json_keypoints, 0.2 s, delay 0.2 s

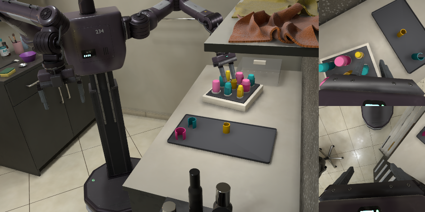R 538 -134 329, 0 0 -100, 0 100 0, 110. L 272 606 161, 39 11 -91, 27 -96 0, 45. Base. Camera 1476 5 780, -85 17 -49, 24 97 -9
{"right": {"points": [538.3, -134.1, 448.6, 538.3, -199.2, 328.7, 538.3, -69.2, 328.5]}, "left": {"points": [225.0, 592.7, 270.9, 280.4, 574.8, 161.1, 263.2, 637.0, 161.2]}, "base": [0.0, 0.0, 0.000]}

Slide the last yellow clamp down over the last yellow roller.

{"right": {"points": [540.0, -133.2, 447.8, 539.9, -198.3, 327.9, 539.9, -68.3, 327.7]}, "left": {"points": [312.5, 542.7, 271.3, 373.2, 533.4, 163.3, 348.5, 593.0, 163.6]}, "base": [0.0, 0.1, 0.000]}
